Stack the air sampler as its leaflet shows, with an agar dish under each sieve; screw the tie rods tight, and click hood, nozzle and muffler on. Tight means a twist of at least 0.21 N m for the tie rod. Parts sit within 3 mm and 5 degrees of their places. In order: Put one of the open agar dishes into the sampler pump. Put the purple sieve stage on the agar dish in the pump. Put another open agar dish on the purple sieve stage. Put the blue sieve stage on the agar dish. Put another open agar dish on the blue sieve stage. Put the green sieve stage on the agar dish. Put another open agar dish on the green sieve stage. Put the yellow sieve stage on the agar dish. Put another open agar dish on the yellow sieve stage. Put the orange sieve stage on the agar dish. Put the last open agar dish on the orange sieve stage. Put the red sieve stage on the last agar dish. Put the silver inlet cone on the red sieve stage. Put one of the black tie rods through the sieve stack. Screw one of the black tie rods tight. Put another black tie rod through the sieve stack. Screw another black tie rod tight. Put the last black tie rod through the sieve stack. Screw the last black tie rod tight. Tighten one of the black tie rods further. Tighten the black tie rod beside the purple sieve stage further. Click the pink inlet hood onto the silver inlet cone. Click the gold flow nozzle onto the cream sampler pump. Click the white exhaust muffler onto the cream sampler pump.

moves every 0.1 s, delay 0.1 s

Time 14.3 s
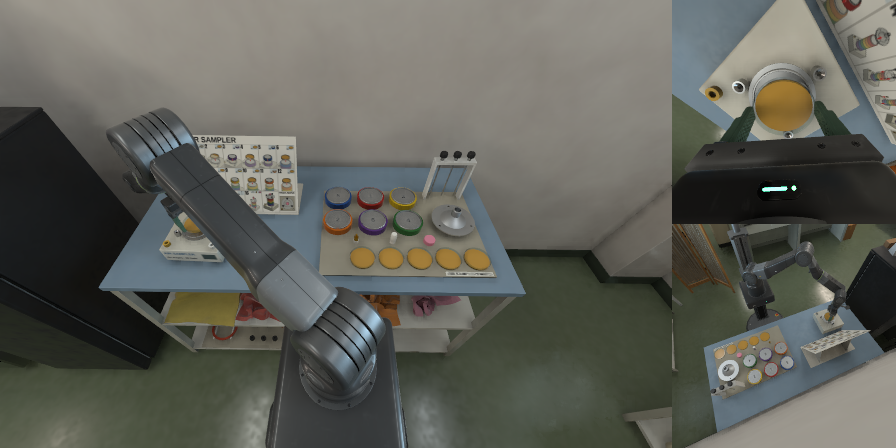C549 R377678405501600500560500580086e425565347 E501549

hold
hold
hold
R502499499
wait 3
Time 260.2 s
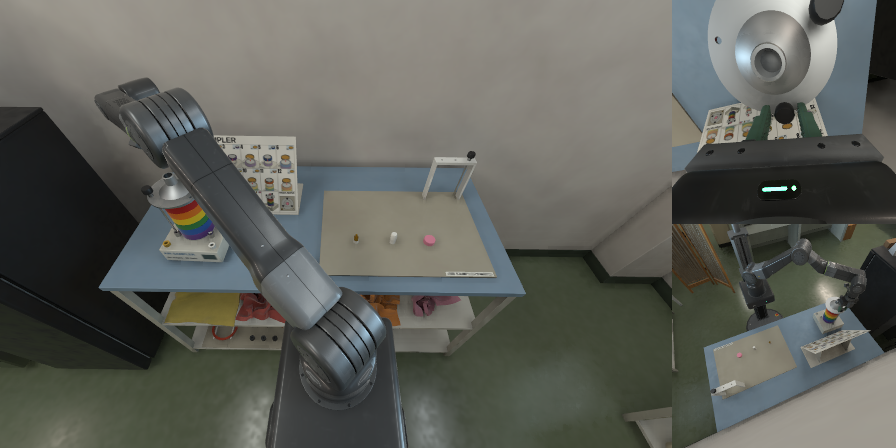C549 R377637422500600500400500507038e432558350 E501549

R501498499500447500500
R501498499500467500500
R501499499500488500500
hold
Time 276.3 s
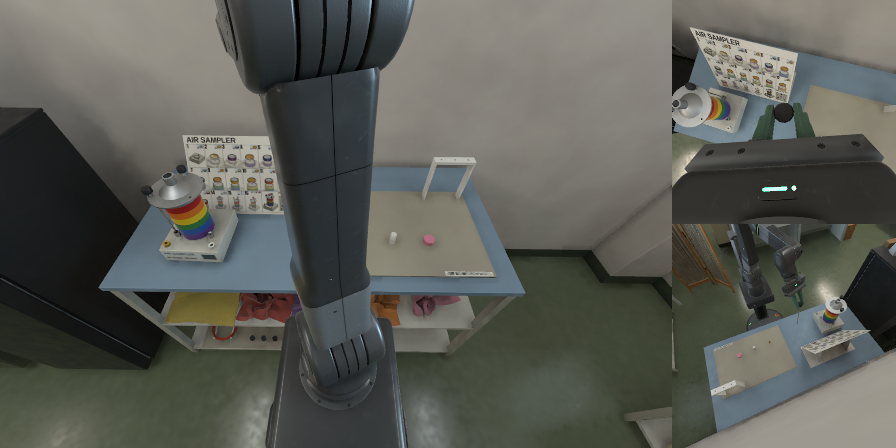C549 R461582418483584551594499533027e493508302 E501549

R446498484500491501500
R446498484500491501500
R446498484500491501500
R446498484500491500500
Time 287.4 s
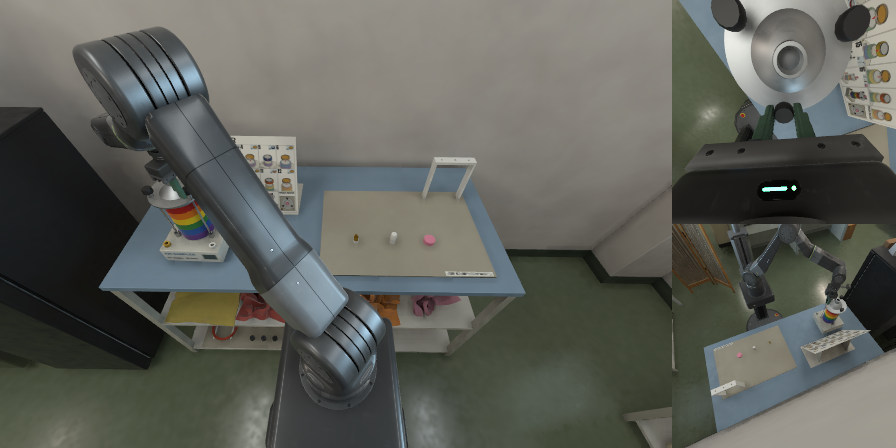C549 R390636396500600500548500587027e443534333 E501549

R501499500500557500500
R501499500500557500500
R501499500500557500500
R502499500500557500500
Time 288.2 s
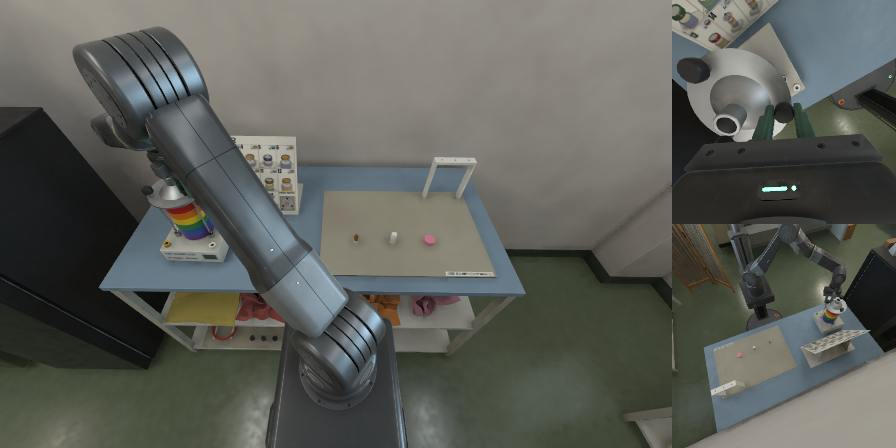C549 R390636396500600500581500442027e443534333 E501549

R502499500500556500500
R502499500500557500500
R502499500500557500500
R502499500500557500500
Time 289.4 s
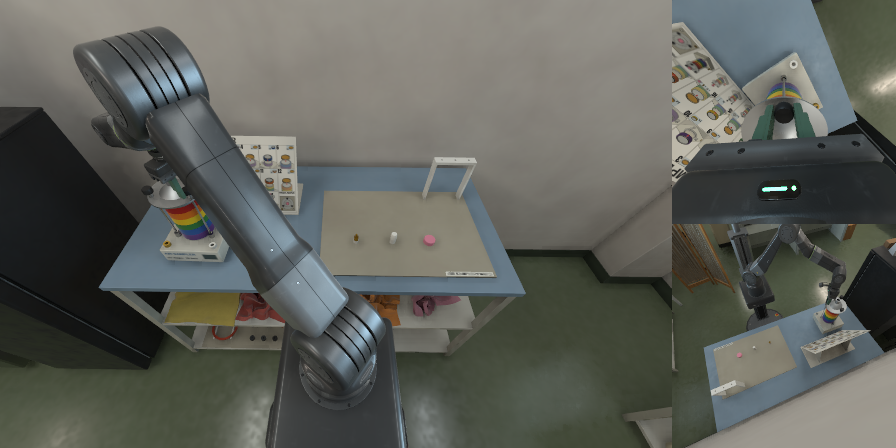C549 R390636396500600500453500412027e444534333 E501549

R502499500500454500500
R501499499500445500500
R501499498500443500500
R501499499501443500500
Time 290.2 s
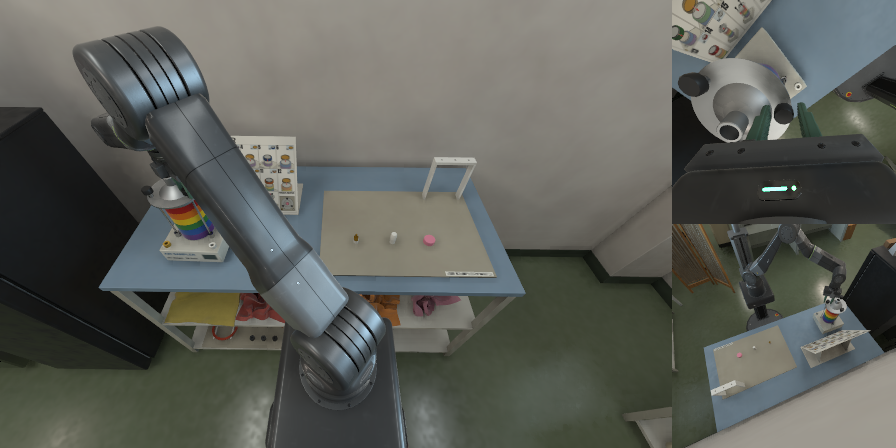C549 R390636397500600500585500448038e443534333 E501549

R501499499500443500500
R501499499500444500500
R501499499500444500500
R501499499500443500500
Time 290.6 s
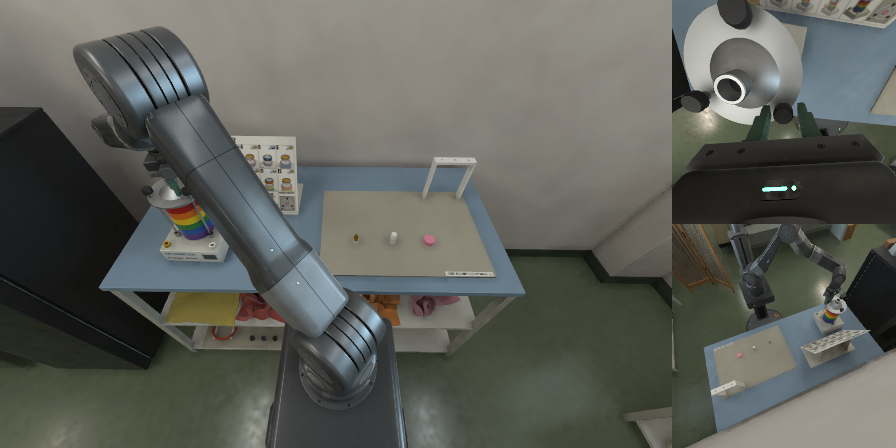C549 R390636396500600500596500529038e443534333 E501549

R501499499500443500500
R501499499500443500500
R501499499500444500500
R501499499500444500500
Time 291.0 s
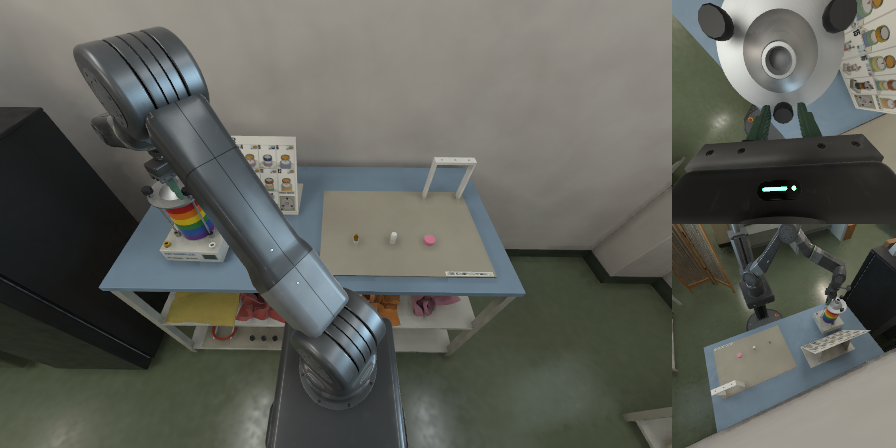C549 R390636396500600500542500591038e443534333 E501549

R501499499500443500500
R501499499501443500500
R501499499501443500500
R501499499500443500500
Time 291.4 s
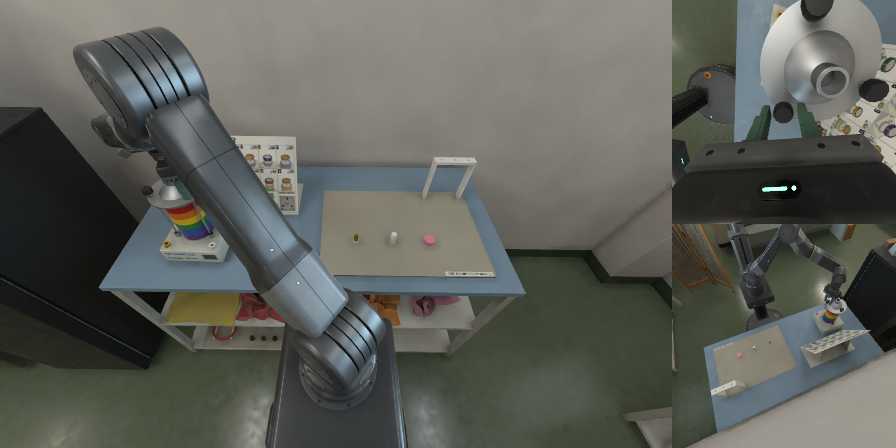C549 R390636396500600500460500592038e443534333 E501549

R501499499500444500500
R501499499500444500500
R501499499500443500500
R501499499500443500500
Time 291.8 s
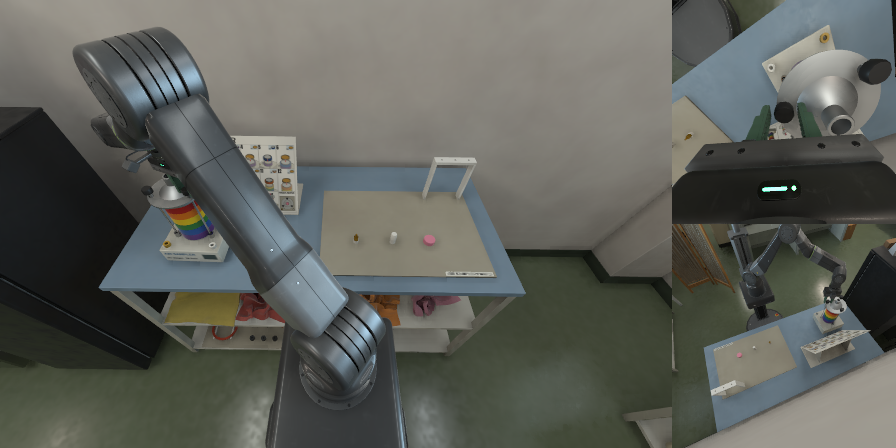C549 R390636396500600500405500531038e443534333 E501549

R501499499500444500500
R501499499500444501500
R501499499500447501500
R502499499500466500500
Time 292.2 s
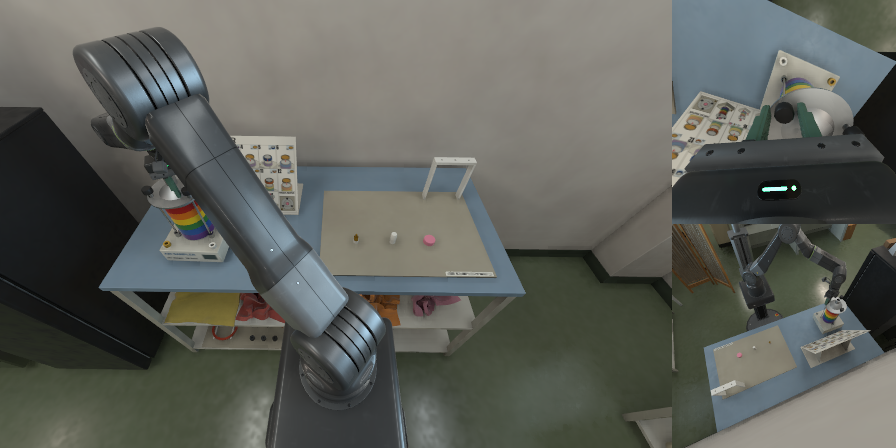C549 R390636396500600500413500450038e443534333 E501549

R501499499
hold
hold
R501499499500502500485
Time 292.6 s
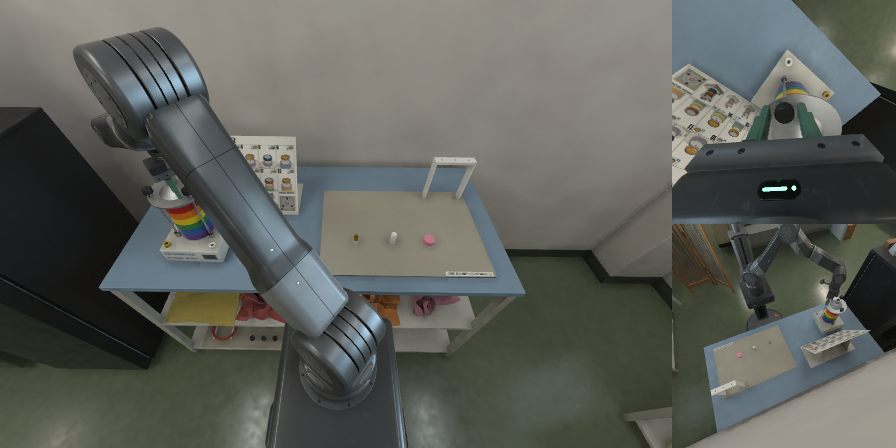C549 R390636396500600500425500434038e443534333 E501549

R501499499500507500500
R501499499500526500500
R501499499500546500500
R501499499500555500500
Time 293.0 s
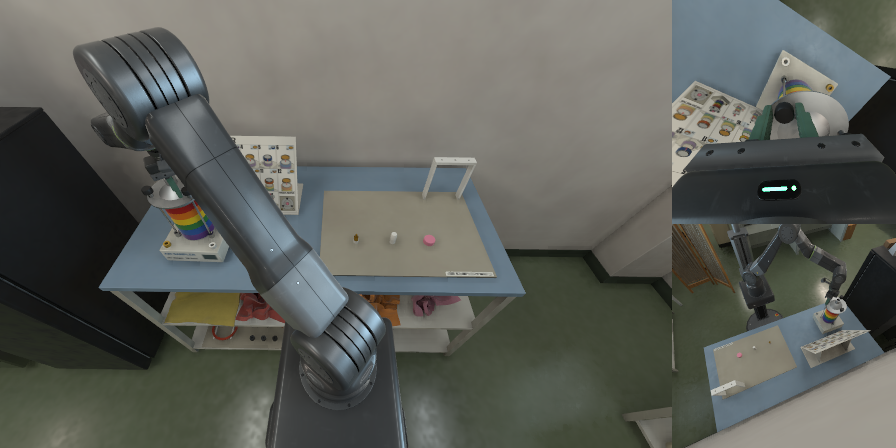C549 R390636396500600500410500457027e443535333 E501549

R502499500501556500500
R502499500501556500500
R502499500500557500500
R502499499500557500500
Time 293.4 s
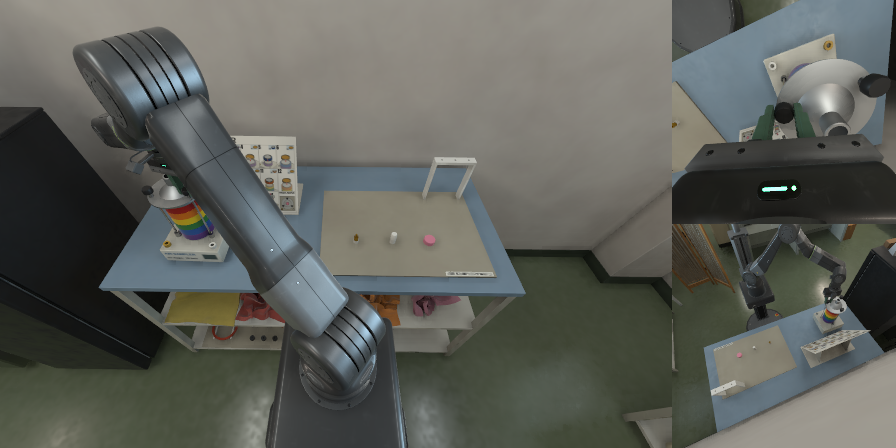C549 R390636396500600500407500537027e443534333 E501549

R501499499500557500500
R501499500500557500500
R502499500500557500500
R502499500500556500500
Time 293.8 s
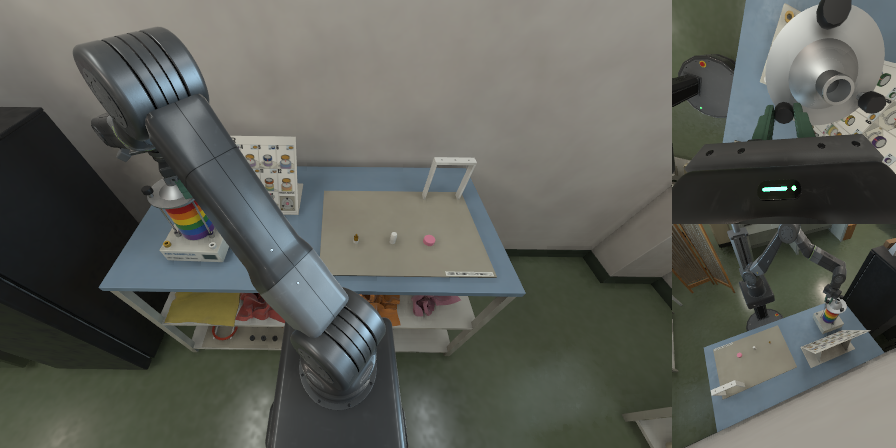C549 R390636396500600500467500594027e443534333 E501549

R502499500500556500500
R501499500500557500500
R501499500500557500500
R501499500500557500500
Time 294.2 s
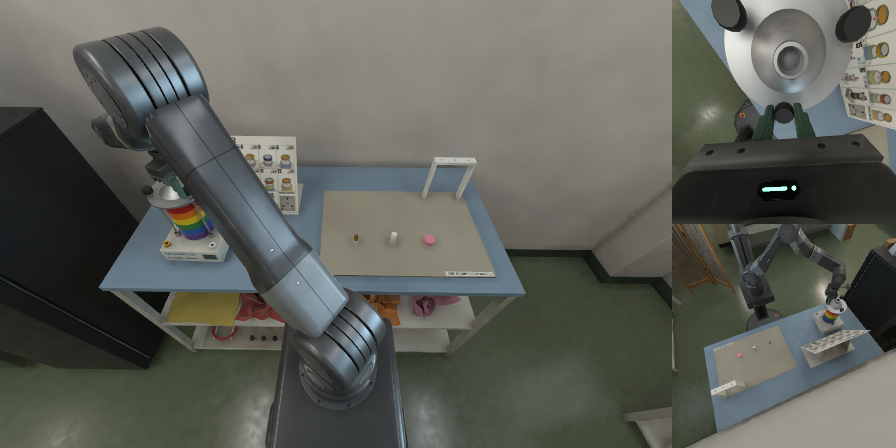C549 R390636396500600500548500588027e443534333 E501549

R502499500500557500500
R502499500500557500500
R502499500500556500500
R502499500500556500500
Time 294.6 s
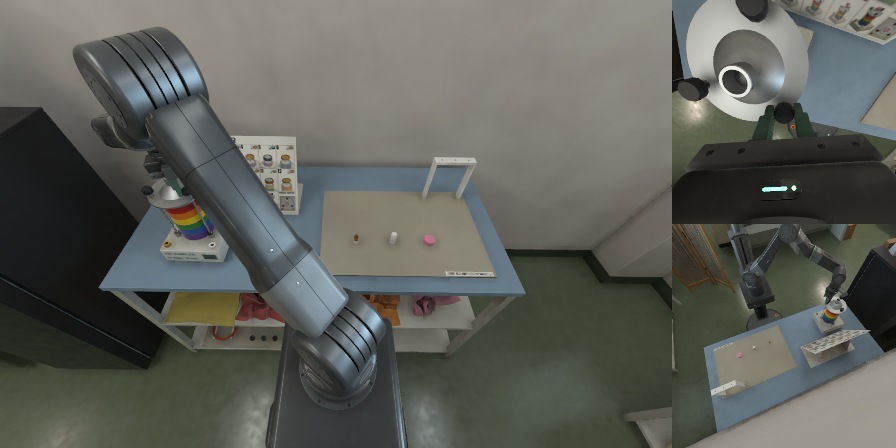C549 R390636396500600500597500522027e443534333 E501549

R502499500500557500500
R502499500500557500500
R502499500500557500500
R502499500500557500500
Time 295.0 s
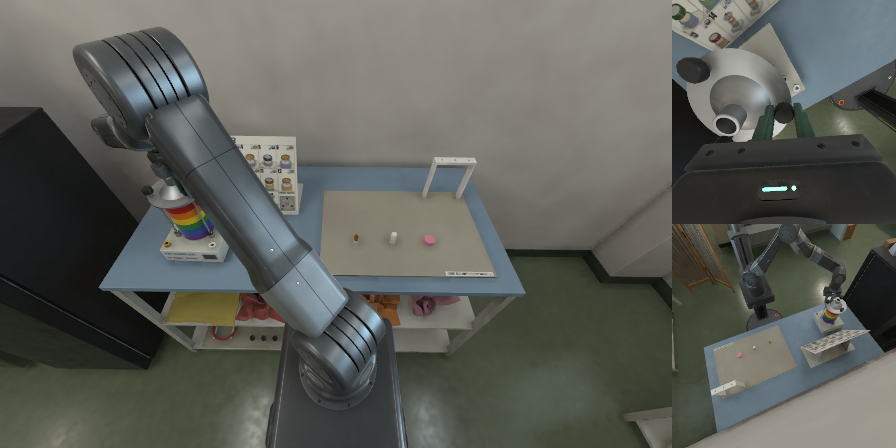C549 R390636396500600500582500442027e443534333 E501549

R502499500500557500500
R502499500500556500500
R502499500500556500500
R502499500500557500500
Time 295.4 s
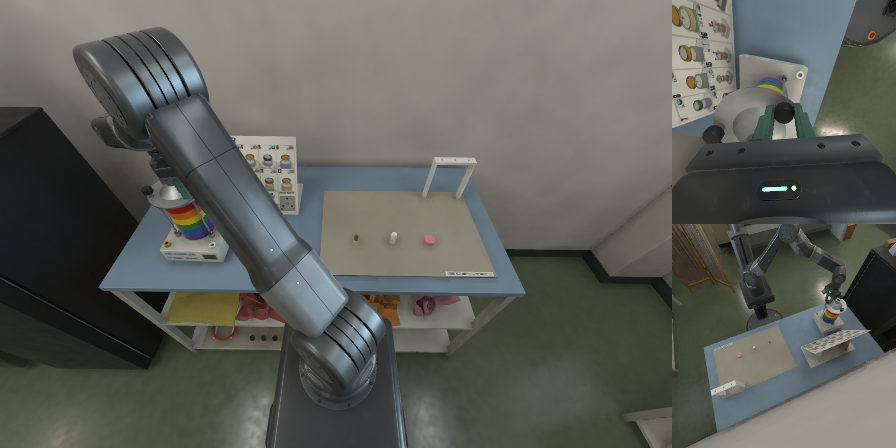C549 R390636396500600500512500401027e443534333 E501549

R502499500500553500500
R502499500500533500500
R502499500500513500500
hold
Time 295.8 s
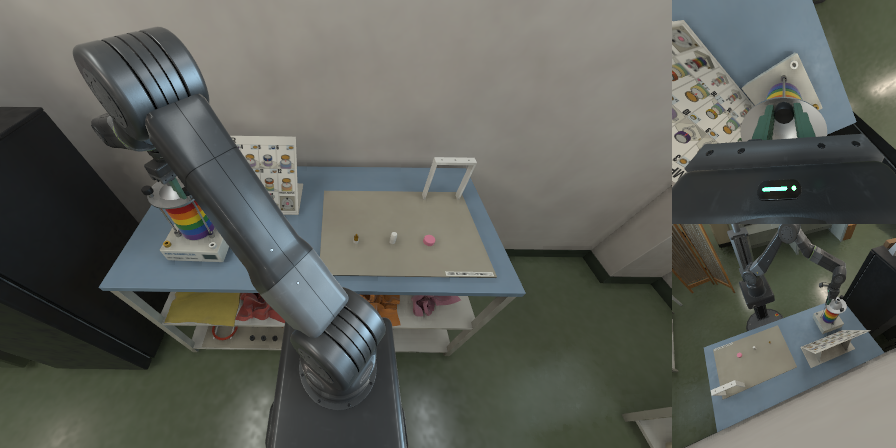C549 R390636396500600500452500412027e443534333 E501549

hold
R501499499500500500500
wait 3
R502499500500497500514
R502499500500492500511
R502499500500473500500
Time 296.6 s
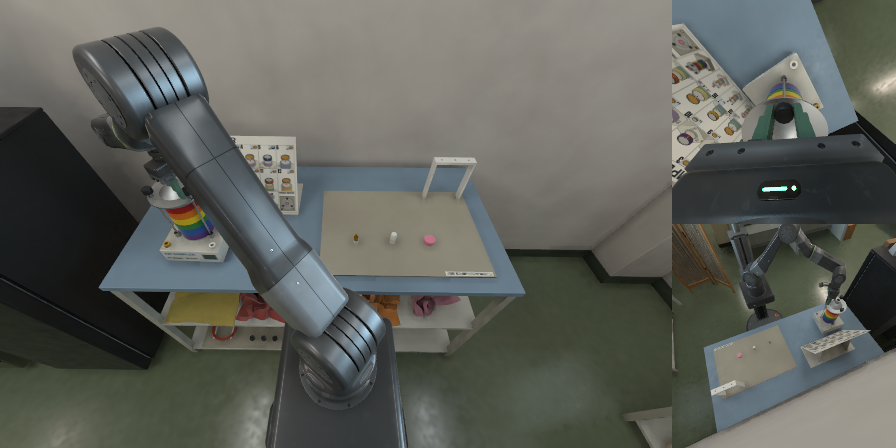C549 R390636396500600500452500412027e443534333 E501549

R502499500500454500500
R502499500500445500500
R501499499500443500500
R501499498500443500500
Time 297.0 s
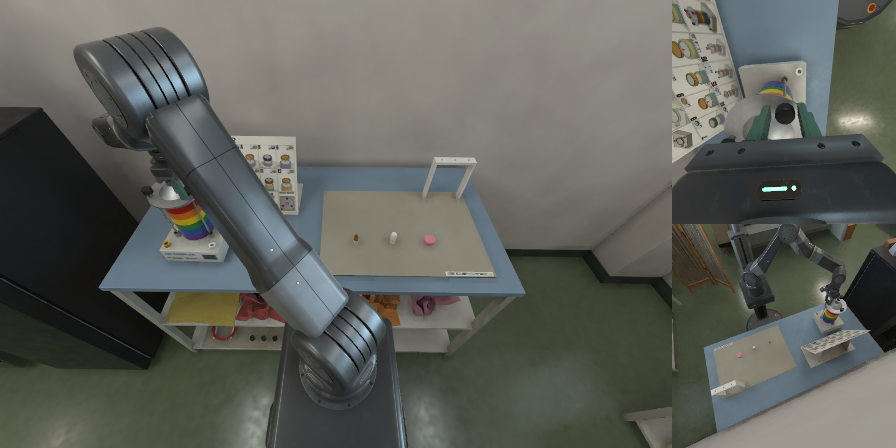C549 R390636397500600500508500400038e443534333 E501549

R501499498500443500500
R501499499500443500500
R501499499500443500500
R501499499500444500500
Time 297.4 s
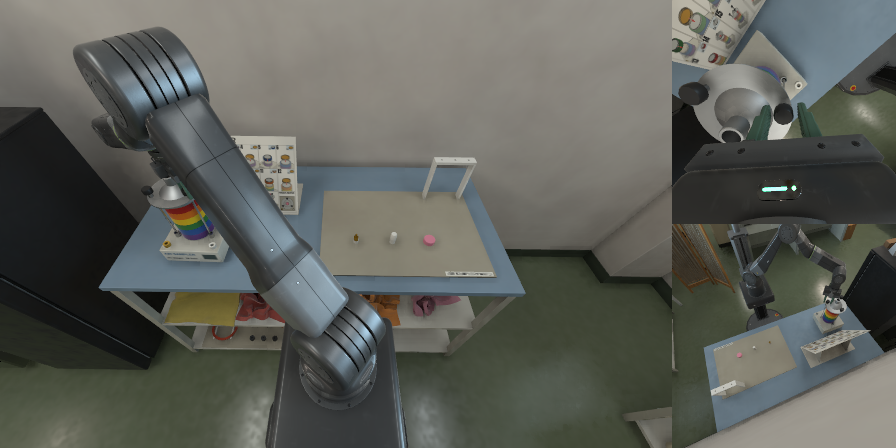C549 R390636396500600500580500440038e443534333 E501549

R501499499500444500500
R501499499500443500500
R501499499500443500500
R501499499500443500500
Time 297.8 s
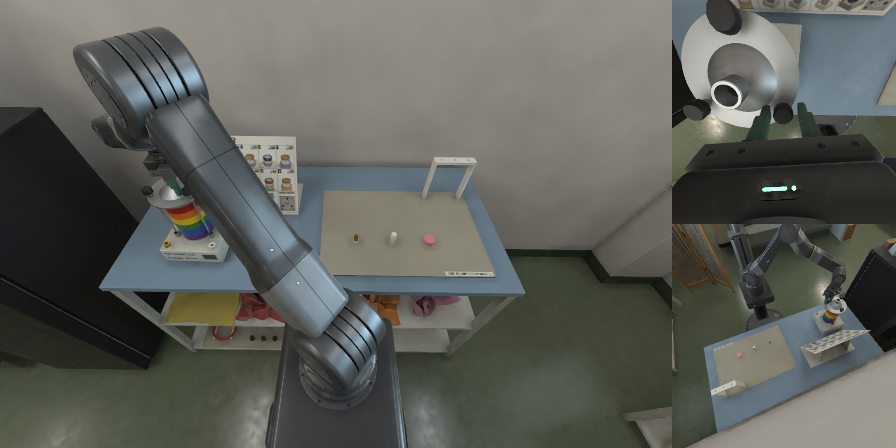C549 R390636396500600500598500519038e443534333 E501549

R501499499500443500500
R501499499500443500500
R501499499500444500500
R501499499500444500500
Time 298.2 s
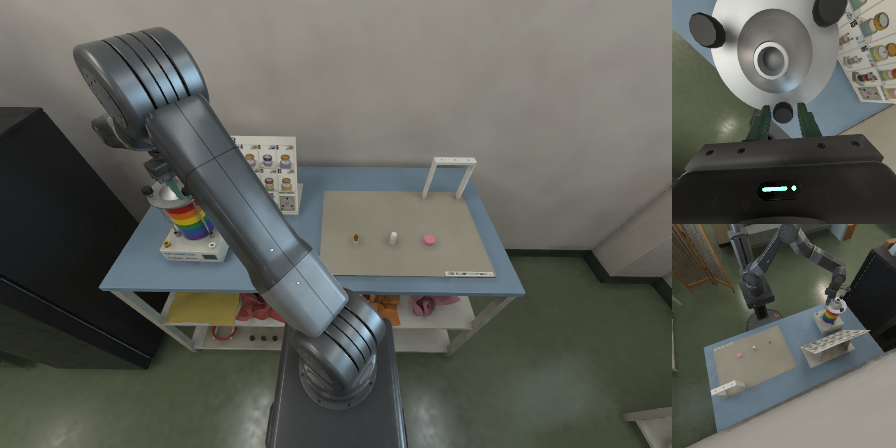C549 R390636396500600500550500586038e443534333 E501549

R501499499500443500500
R501499499500443500500
R501499499500443500500
R501499499500443500500
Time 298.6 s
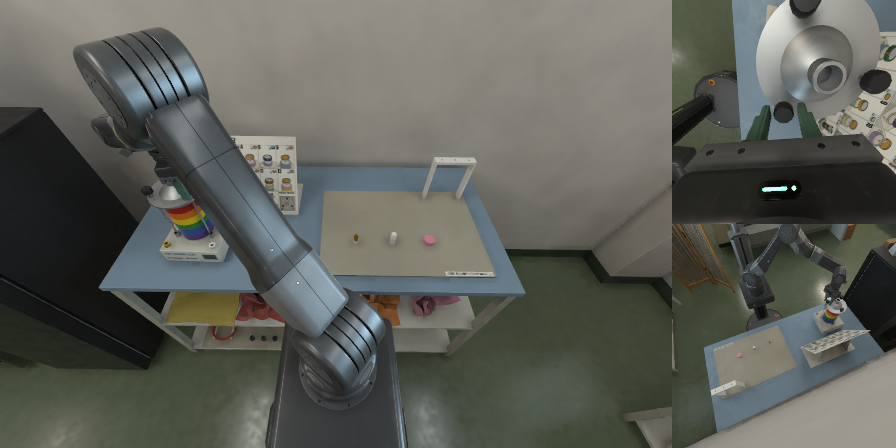C549 R390636396500600500469500595038e443535333 E501549

R501499499500444501500
R501499499500444501500
R501499499501443500500
R501499499501443500500
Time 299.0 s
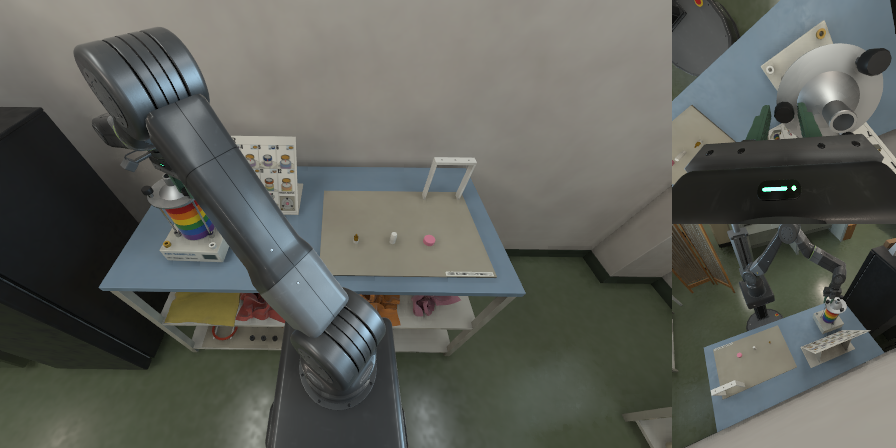C549 R390636396500600500409500540038e443534333 E501549

R501499499500443500500
R501499500500444500500
R501499500500447500500
R501499499500467500500
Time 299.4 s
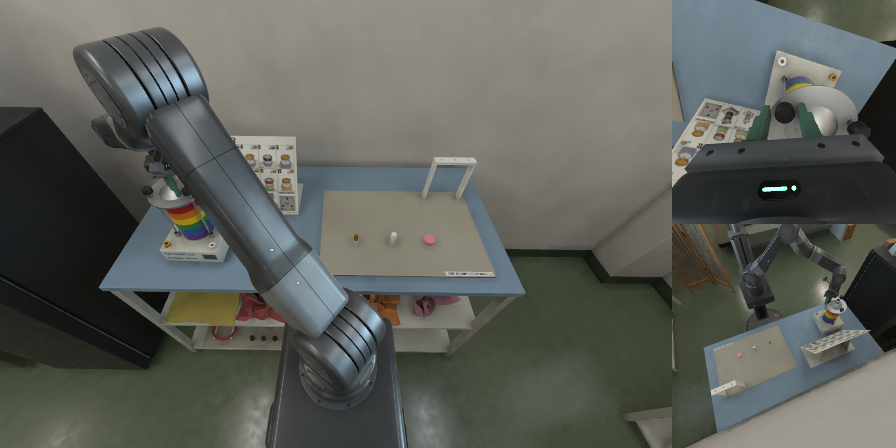C549 R390636396500600500409500458038e443535333 E501549

R501499499500488500500
hold
hold
R501499499500502501485
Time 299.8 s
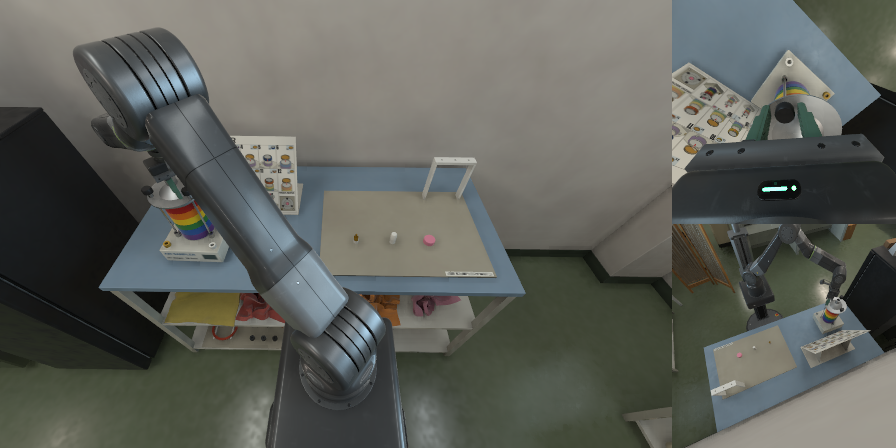C549 R390636397500600500425500433038e443535333 E501549

R501499499500508501500
R501499499500526500500
R501499499500545500500
R502499500500555500500
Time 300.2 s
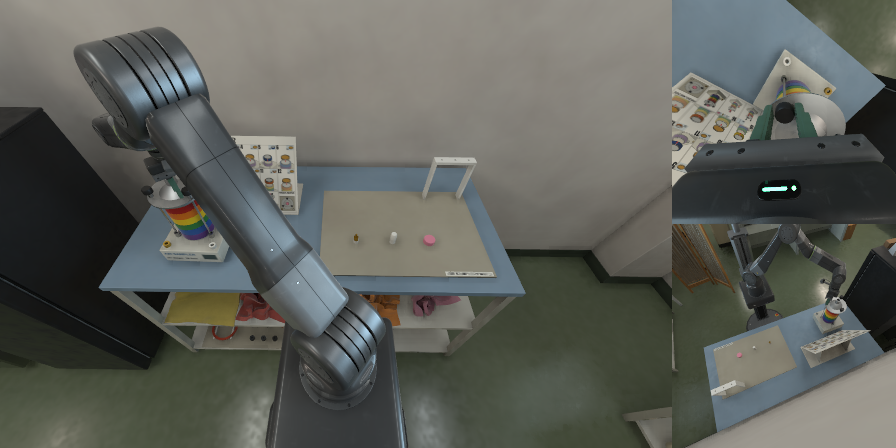C549 R390636396500600500415499447027e443534333 E501549

R502499500500557500500
R502499500500557499500
R502499500500557499500
R502499500500557500500
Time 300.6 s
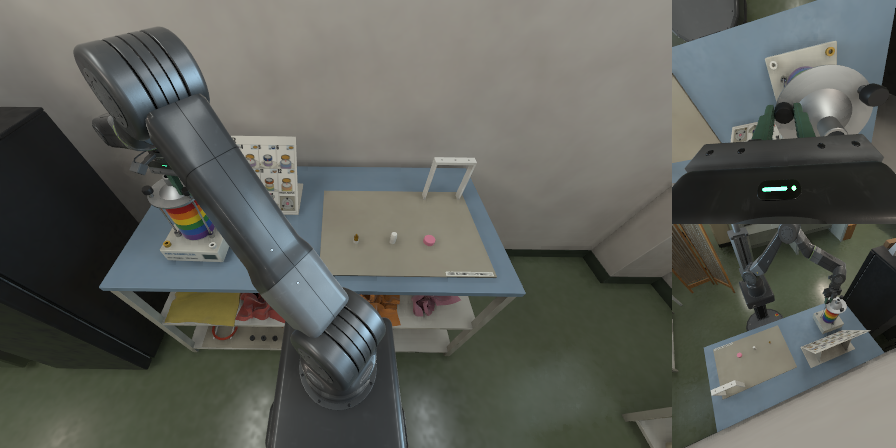C549 R390636396500600500404500527027e443534334 E501549

R502499500500557500500
R502499500500557500500
R502499500500556499500
R502499500500556499500
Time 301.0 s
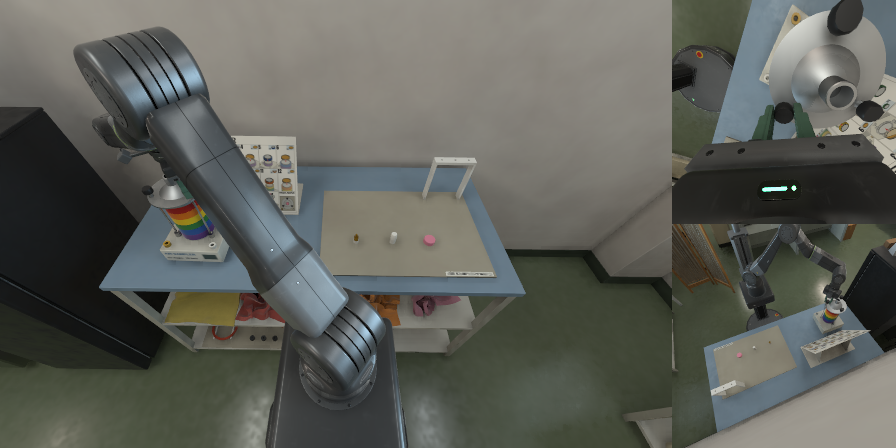C549 R390636396499600500457500590027e444534333 E501549

R502499500500557500500
R502499500500557500500
R502499500500557500500
R502499500500557500500
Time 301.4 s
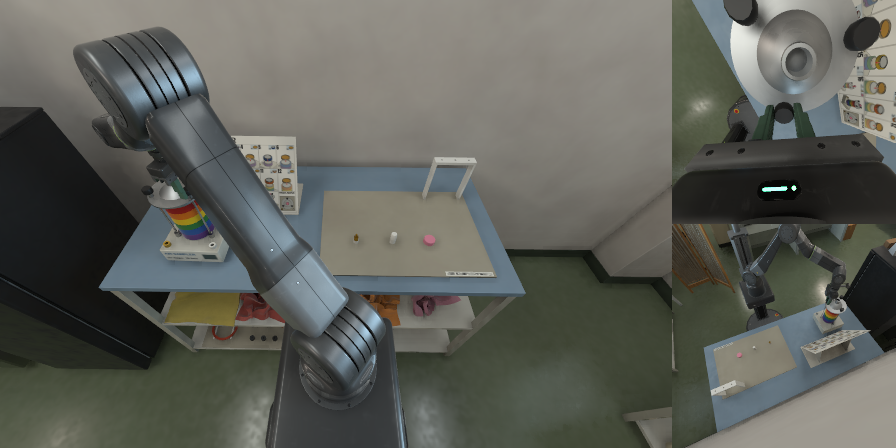C549 R390637396500600500538500592027e444534333 E501549

R502499500500557500500
R502499500500557500500
R502499500500557500500
R502499500500557500500
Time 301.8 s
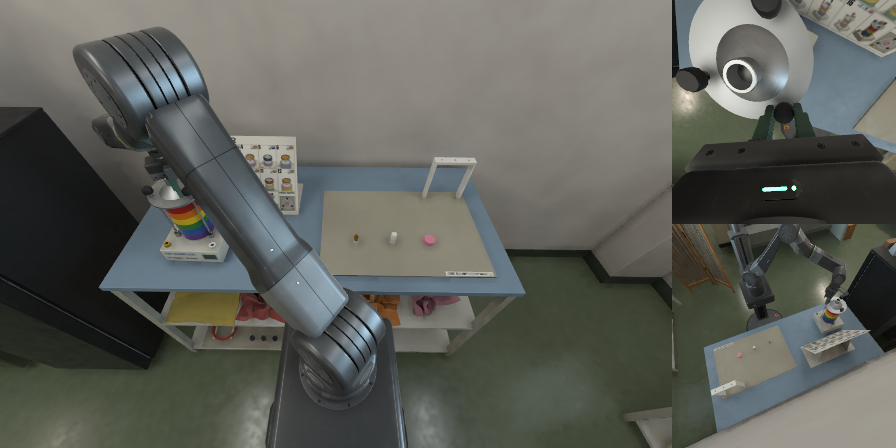C549 R390637396500600500594500533027e444534333 E501549

R502499500500556500500
R502499500500556500500
R502499500500557500500
R502499500500557500500
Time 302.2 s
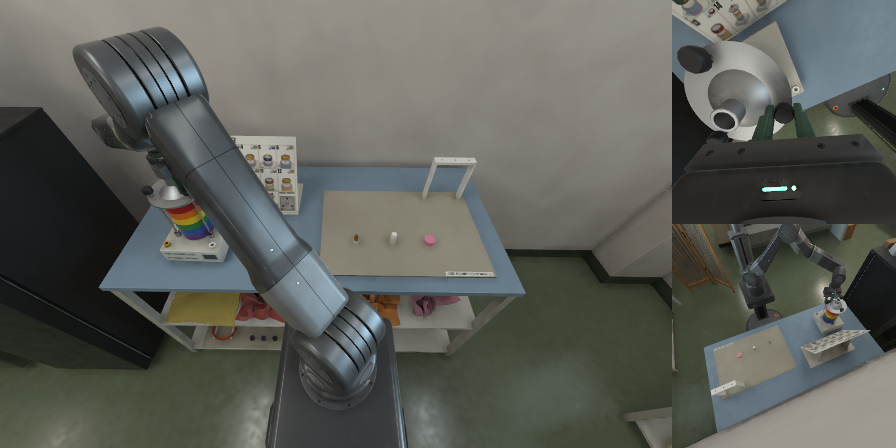C549 R390637396500600500588500452027e443534333 E501549

R502499500500557500500
R502499500500557500500
R502499500500557500500
R502499500500557500500
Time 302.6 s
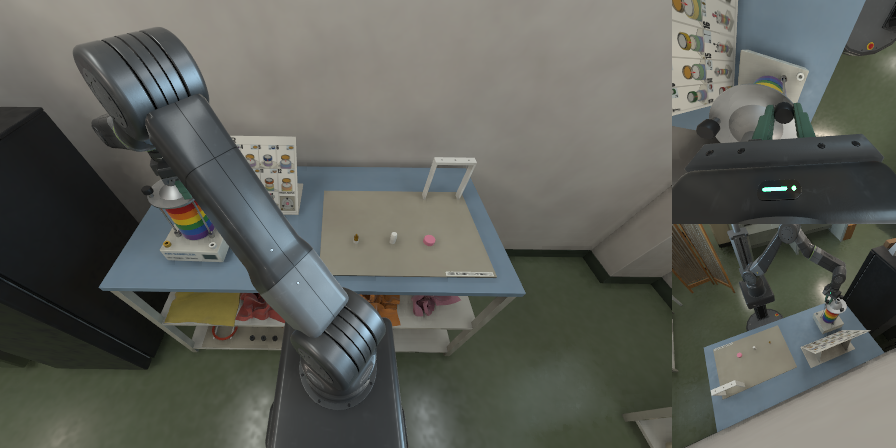C549 R390637396500600500522500402027e443534333 E501549

R502499500500553500500
R502499500500533500500
R502499500500512500500
hold
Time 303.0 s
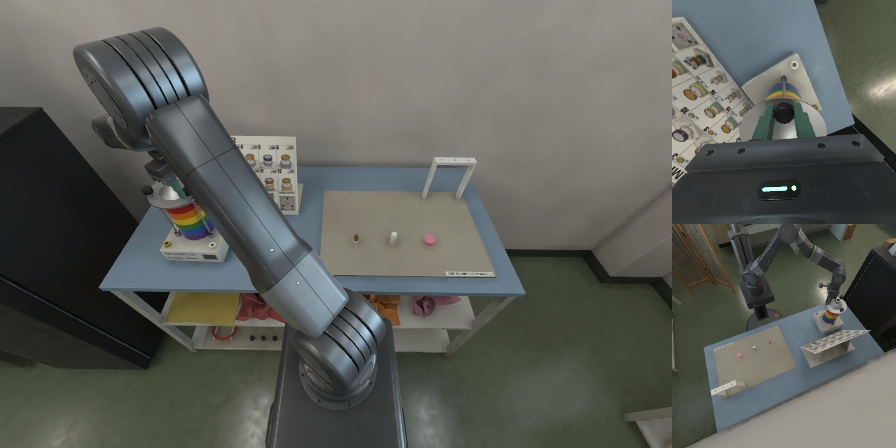C549 R390637396500600500454500411027e443534333 E501549

hold
R502499500500498500514
R502499500500492500511
R502499500500473500500
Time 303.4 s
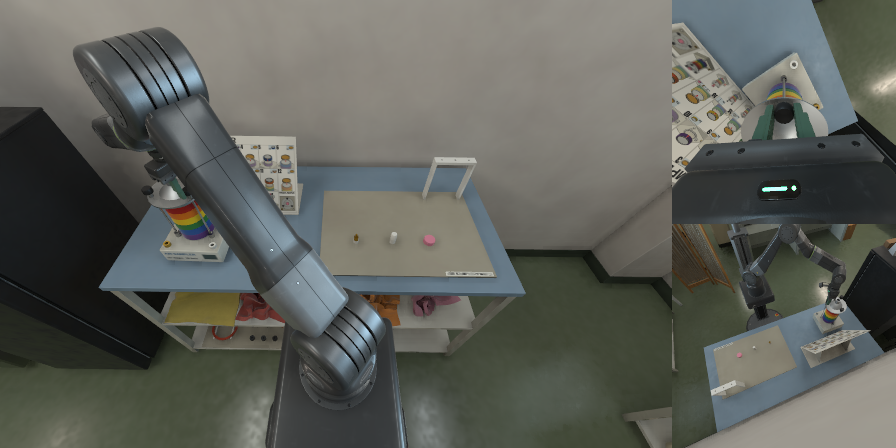C549 R390637396500600500452500412027e443534333 E501549

R502499500500454500500
R502499500500445500500
R501499499500443500500
R501499498500443500500
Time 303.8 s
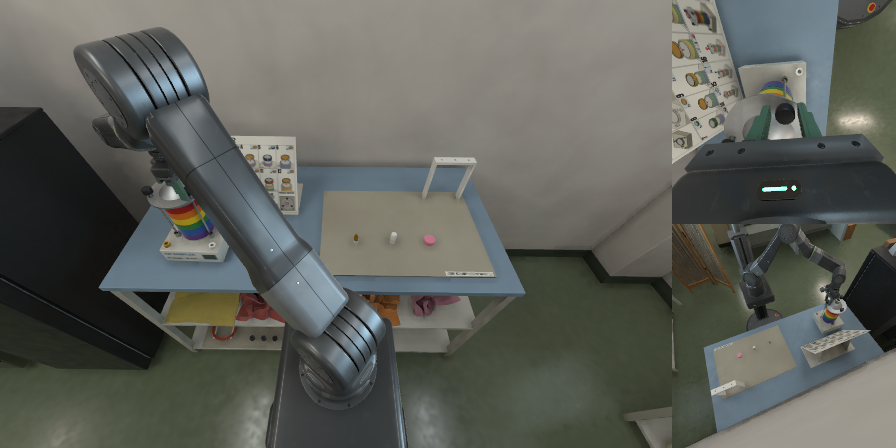C549 R390637397500600500507500400038e443535333 E501549

R501499499500443500500
R501499499500443500500
R501499499500443500500
R501499499500443500500
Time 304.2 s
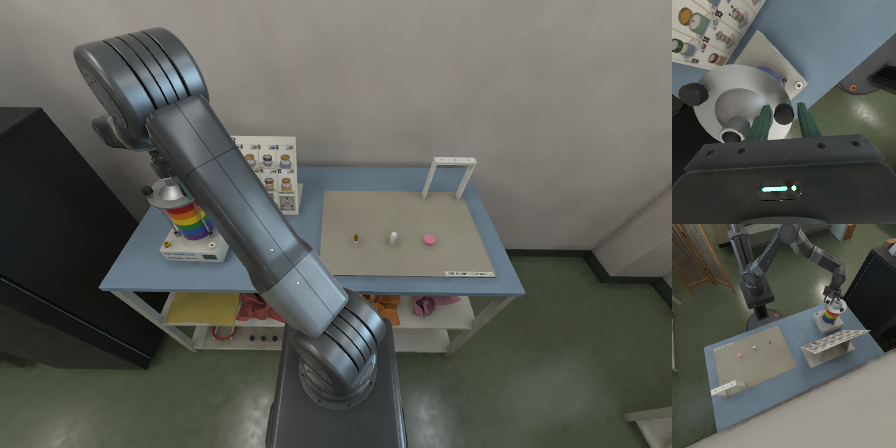C549 R390637397500600500580500440038e443535333 E501549

R501499499500444500500
R501499499500444500500
R501499499500443500500
R501499499500443500500
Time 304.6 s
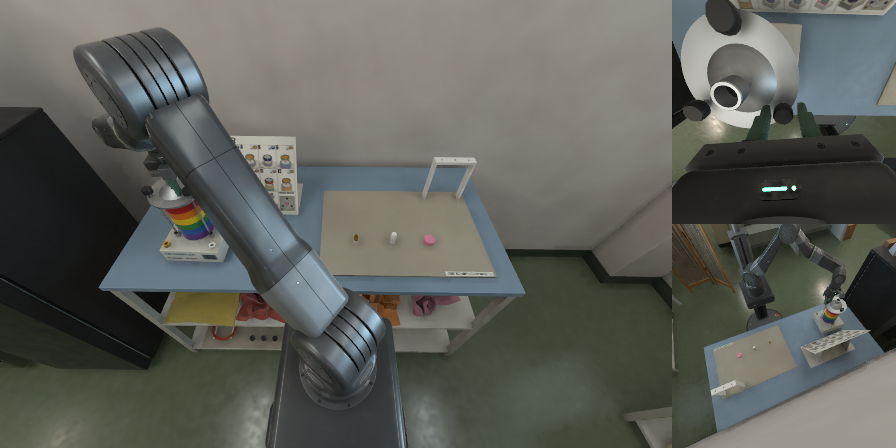C549 R390637397500600500598500519038e443535333 E501549

R501499499500443500500
R501499499500444500500
R501499499500444500500
R501499499500443500500
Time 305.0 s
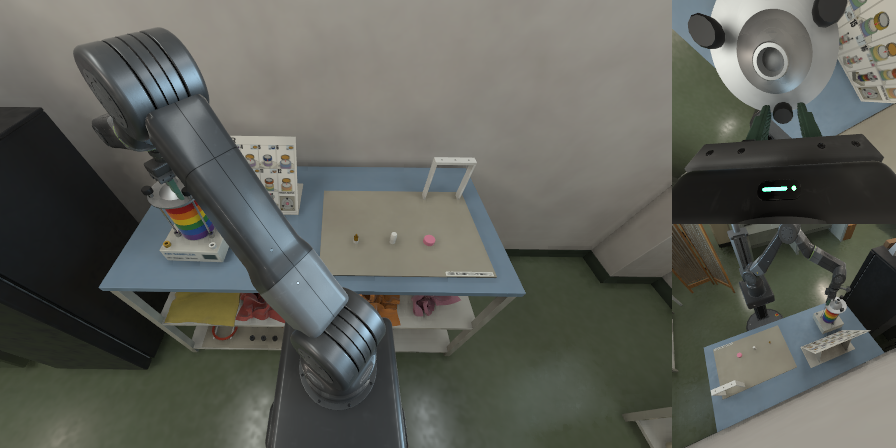C549 R390637397500600500551500586038e443535333 E501549

R501499499500443500500
R501499499500443500500
R501499499500444500500
R501499499500444501500
